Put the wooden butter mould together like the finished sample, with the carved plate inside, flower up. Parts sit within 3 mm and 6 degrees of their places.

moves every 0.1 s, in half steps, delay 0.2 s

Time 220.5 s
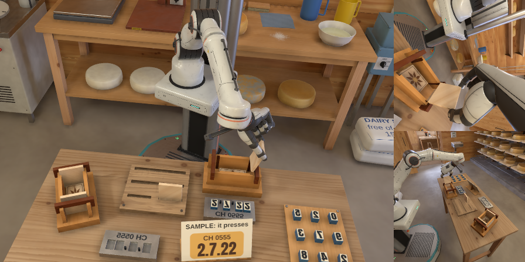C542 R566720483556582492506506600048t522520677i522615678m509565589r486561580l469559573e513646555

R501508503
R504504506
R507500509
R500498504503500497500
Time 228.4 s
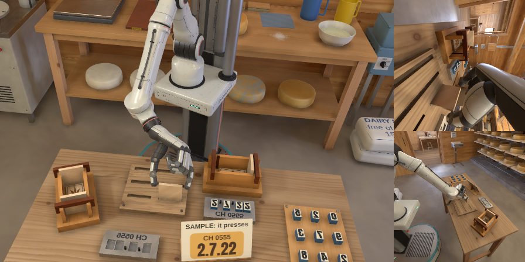C542 R490744459495563423600500494060t521511677i521622678m509562606r486557594l469555585e484628577

hold
Rt500503500i500498500
Rt500505500i500496500
R499500502i500496500
Rt500504500i500496500
Rt500504500i500496500
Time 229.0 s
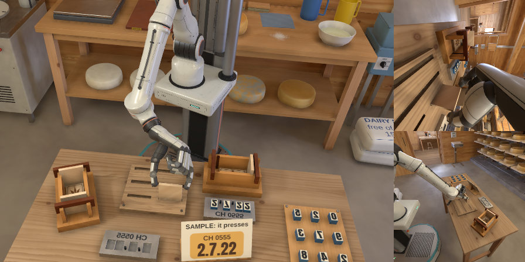C542 R490744459495563423600500494055t521514677i521619678m509562606r486557594l469555585e483628577

Rt500504500i500496500
Rt500499500i500500499
Rt501512499i501487499m500500498r500500498l501500498
Rt502527496i503473496m500499495r500500496l501501496
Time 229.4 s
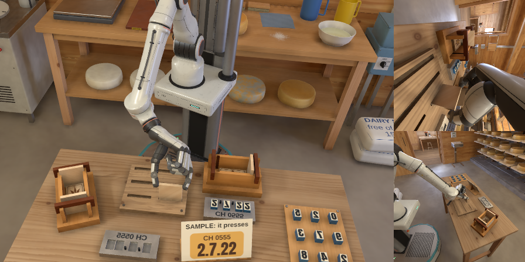C542 R490744459495563423600500494051t521516677i521616678m509562606r486557594l469555585e483628576

R500496504t503539493i504463493r500500496
R500492504m500500495r500500496l501501496
R499482502t502540492i503461492m500500495r500500496l501501497
R499472502m500500496r500500496l501501497
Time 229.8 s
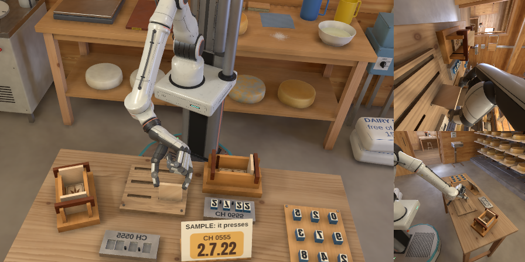C542 R490743459495563423600500494047t522519677i522614678m509561600r486557589l470556580e484628577

R499460502m500500496r500501496l500501497
R501446503m500500496r500501496l500501497
R503432503502502501500m500500496r499501496l500501497
R507420505502508501500m500501496r499501496l500501497
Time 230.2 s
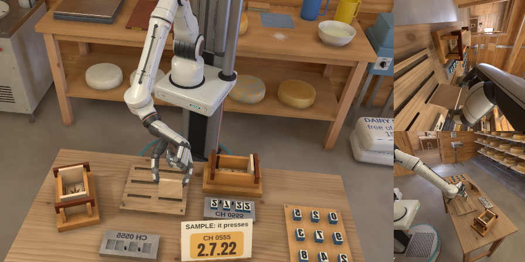C542 R490735459495563423600500494047t521519677i521614678m509562594r486558584l470558576e485625581

R518410510503520497500
R530410517507532494500m500502498r500502498l500501498
R539432521508542492500
R545456526507550490500
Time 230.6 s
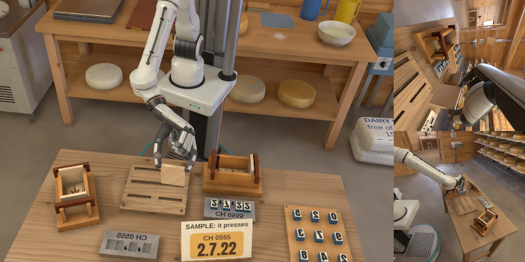C542 R493718461486566426598498480048t521519677i521614678m509563590r486559580l469559573e492618595

R548480530507554490500
R550490530506554492500
R552496531507548499500
R554500532508544501500
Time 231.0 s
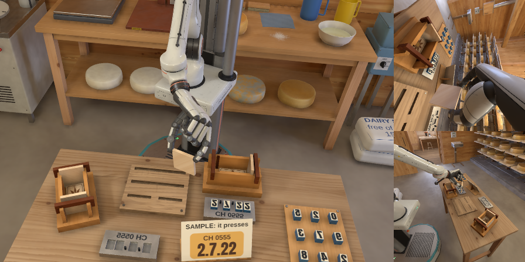C542 R502712467464572440582493443048t521519677i521614678m509564590r486560580l469560572e499615610

R554498532509546500500
R550498530510548498500
R547498527509550495500
R543500525510552491500
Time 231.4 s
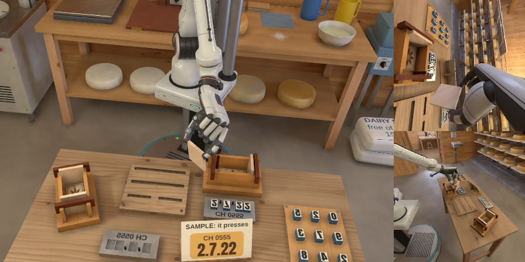C542 R512712474448576461557497418048t521519677i521614678m509564590r486560580l469560572e502614613

R538500523511550490500
R533502519511548490500
R528504516510544491500
R525508513509538493500
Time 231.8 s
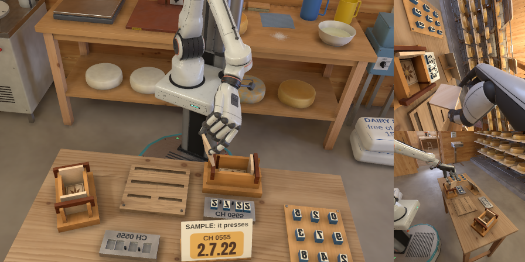C542 R521713481444582488522501402048t521519677i521614678m509564590r486560580l469560572e507616606

R518512510507530494500
R512516507504522495500
R505520504503514497500
R501522503
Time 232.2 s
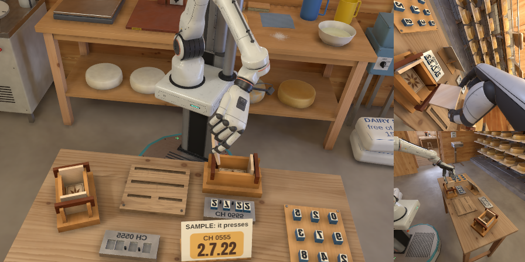C542 R525715484448585505498505400048t521519677i521614678m509564590r486560580l469560572e511618599

R499516502
R497508501
R497502501
hold
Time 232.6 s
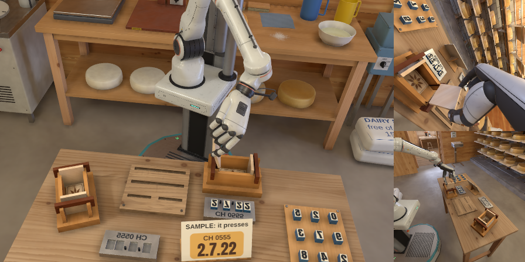C542 R526719484448585507496506400048t521519677i521614678m509564590r486560580l469560572e513619596

R499500502
hold
hold
hold
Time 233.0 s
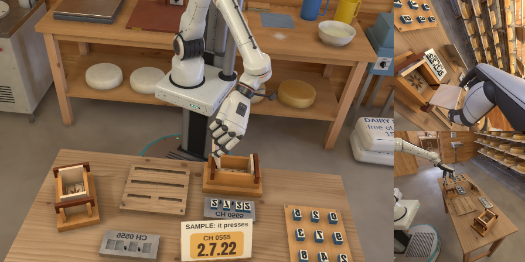C542 R526720484448585507496506400048t521519677i521614678m509564590r486560580l469560572e513619596

R497500503500502500500
R497504503
R497508503499502497500
R497510503
R497508503499500497500
R497508501
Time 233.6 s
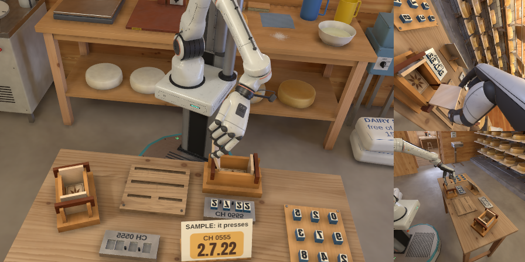C542 R525721484449586508495506400048t521519677i521614678m509564590r486560580l469560572e513619596

R496506500
R493504497
R492502499497502501500
R500502504493502506500
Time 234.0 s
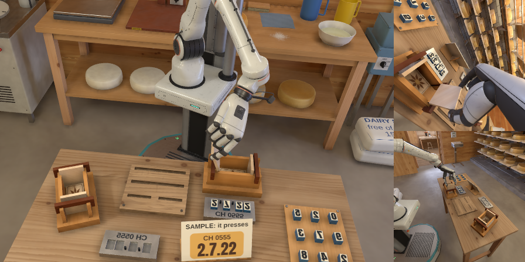C542 R525723484450586508495506400048t521519677i521614678m509564590r486560580l469560572e513619595

R507502509489500510500
R511502509490500513500
R513500506496500514500
R512502503500502515500
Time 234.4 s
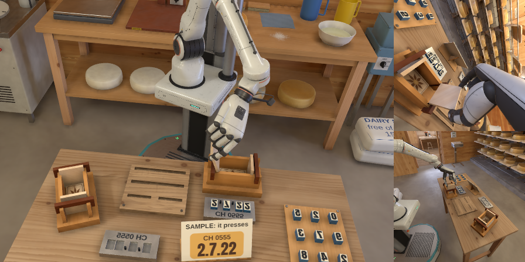C542 R525724484446584503494500400048t521519677i521613678m509564590r486560580l469560572e514619595

R513500501500500515500
R513500501500500515500
R512500503503500514500
R512502503503500514500
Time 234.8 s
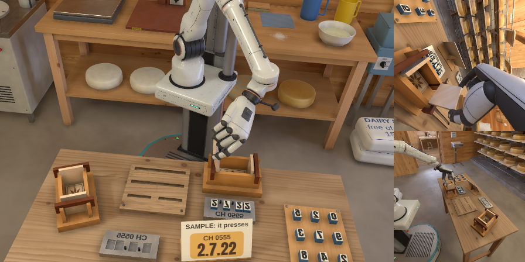C542 R528723485436577503494498400048t521519677i521613678m509564590r486560580l469560572e519621592

R513502501501500513500
R512504503501500513500
R512504503501500513500
R512506503500500511500
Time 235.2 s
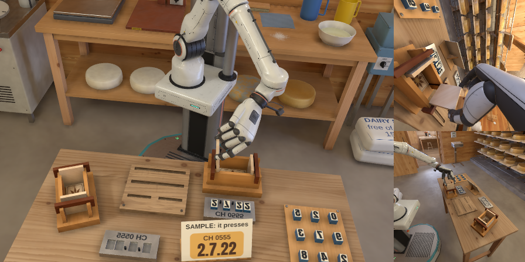C542 R531724485428570504494499400048t521519677i521614678m509564590r486560580l469560572e523624588

R506506501499500506500
R502504501500500504500
hold
hold
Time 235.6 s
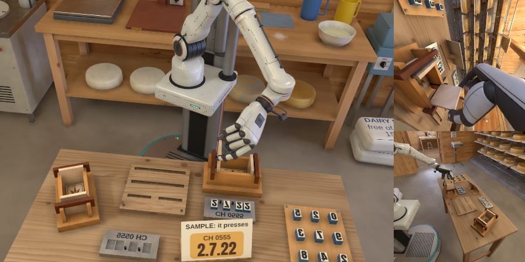C542 R532725485425565504494499400048t521519677i521614678m509564590r486560580l469560572e527626586

hold
R497510501
R497524501502500501500
R497536501
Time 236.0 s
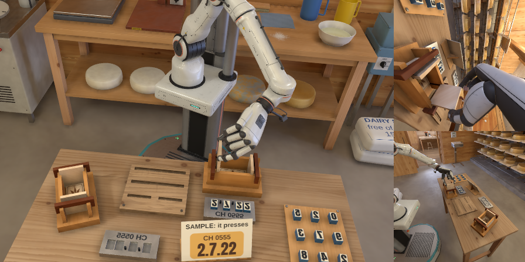C542 R532726485424565504494499400048t521519677i521614678m509564590r486560580l469560572e527627585

R497538501
R497542503
R498536504
R499528502
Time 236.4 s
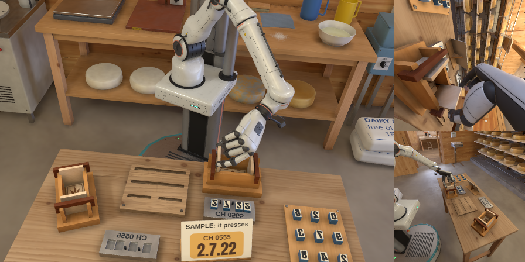C542 R532735485424564505493500400048t521519677i521614678m509564590r486560580l469560572e530629582

R499518502
R499510502
R499506502
hold
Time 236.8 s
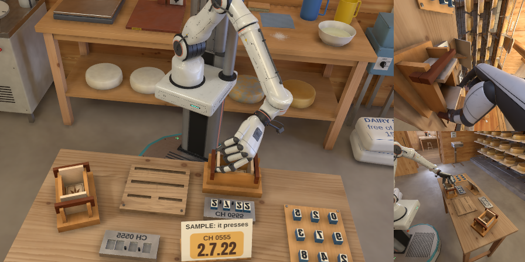C542 R532739485424564505493499400048t520519677i521614678m509564590r486560580l469560572e531631580

hold
Rt503530495i503471495
R497500503t501510499i501490499
R497498503t500499500i500501500
Rt500499500i500501500
R497492501t500498500i500501500
R497484501t500498500i500501500
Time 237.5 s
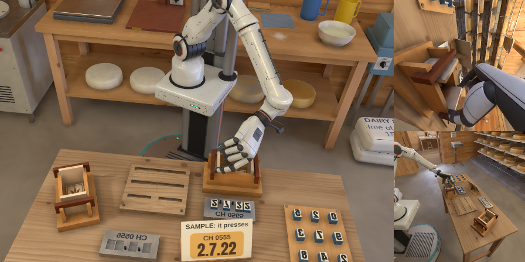C542 R532739485424565505493500400052t520517677i520616678m509564590r486560580l469560572e531631580

R497466501t500494500i500505500m500499502r500499502l500499502
R498450504t501490500i501510500m500499508r500496504
R499432508t501493500i501507500m500499508r500498508l501497507
R497420518t501497500m500500509r500499506l501498504
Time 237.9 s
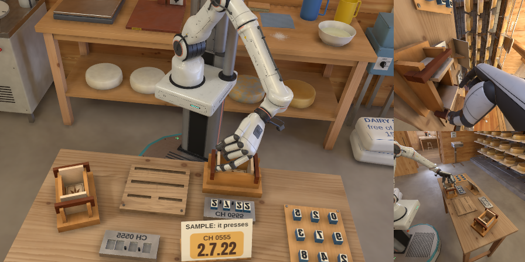C542 R532733485424565505494499400060t520511677i520622678m509563593r486558582l469559574e529629582

R493418536t500501500i500499500m500499508r500500504l501498507
R490428552t500501500r500500503l501499506
R491440557m500500503r500500503
R490454552r500500503
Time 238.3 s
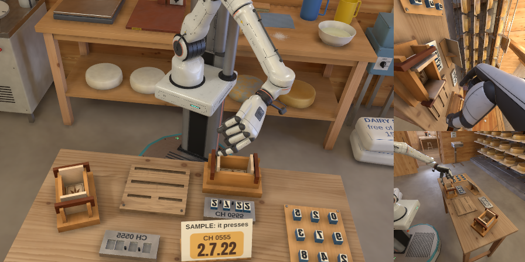C542 R531717492424565504494499400063t521509677i521624678m509562604r486557589l470556582e522622593

R492468544m500500501r500500503l500500501
R493478532r500500503
R495490515
R498496506502502501500
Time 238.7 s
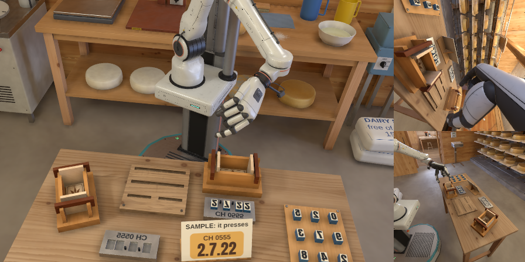C542 R529709501424565504494499400063t521509677i521624678m509562605r486557593l470556584e517618602

hold
hold
hold
hold
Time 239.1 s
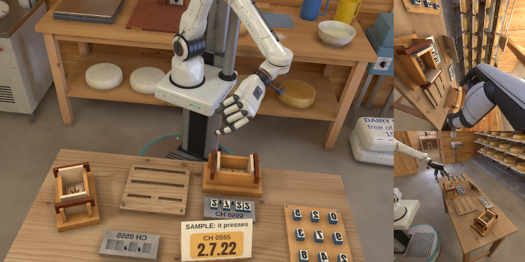C542 R529709502424565505493500400063t521509677i521624678m509562605r486557594l470556584e517618602

hold
hold
hold
hold
